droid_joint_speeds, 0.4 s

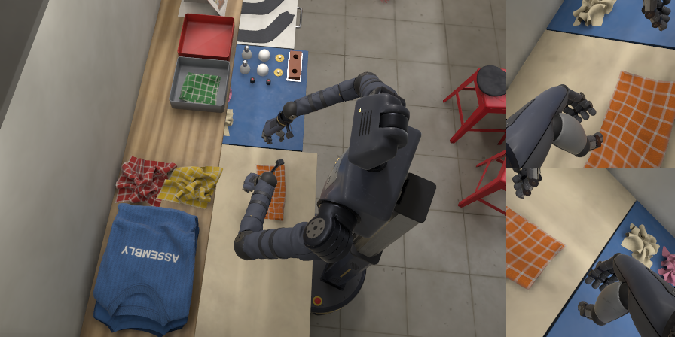R joints 16 47 -54 85 47 -39 6, 414 -269 77, -25 -5 -97, 86 46 -24, 31, tips 15 24 124, 21 70 125, 4 70 125, -12 70 122, -28 72 109. L joints 40 14 -97 82 17 -59 82, 380 -32 78, -25 -2 -97, -95 19 25, 31, tips 15 -24 124, 21 -70 125, 4 -70 125, -12 -71 122, -27 -72 109. Torso joints 931. Base. Camera 142 566 1784, 16 -36 -92, -90 -44 1

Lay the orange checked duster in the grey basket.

[0.01, -0.01, 0.00, -0.02, 0.02, 0.00, -0.02, 0.68, 0.000, 0.000, 0.000, 0.000, 0.000, 0.000, 0.000, 0.000, 0.000, 0.000, 0.000, 0.000, 0.000, 0.000, 0.000, -0.01, -0.01, 0.01, -0.02, 0.00, -0.01, 0.01, 0.68, 0.000, 0.000, 0.000, 0.000, 0.000, 0.000, 0.000, 0.000, 0.000, 0.000, 0.000, 0.000, 0.000, 0.000, 0.000, 0.000, -0.001, 0.000, 0.003]
